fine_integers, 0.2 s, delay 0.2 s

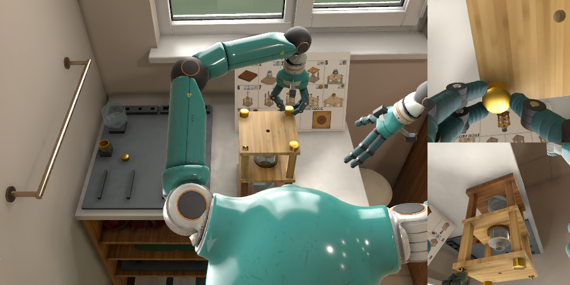R 328 -171 1133, 14 53 -84, -97 24 0, 126, tips 0 -75 146, 12 74 147, -12 74 147. L 468 5 1115, 1 -1 -100, 8 100 0, 19, tips 0 18 145, 12 -18 146, -12 -17 146. Base. Camera -471 95 1971, 67 10 -74, 11 -99 -4
32797,-17116,113292,-16281,20821,4794,12610,0,-7490,14558,1152,7365,14673,-1151,7365,14673,46828,530,111502,1256,31334,-78,1878,0,1829,14512,1152,-1839,14638,-1151,-1681,14628,0,0,0

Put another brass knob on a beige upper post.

32791,-17127,113293,-16282,20820,4793,12610,0,-7487,14559,1151,7360,14675,-1151,7360,14675,46802,520,110745,1248,31341,-89,393,0,687,14107,1151,-891,14327,-1151,-837,14328,-1,4,0
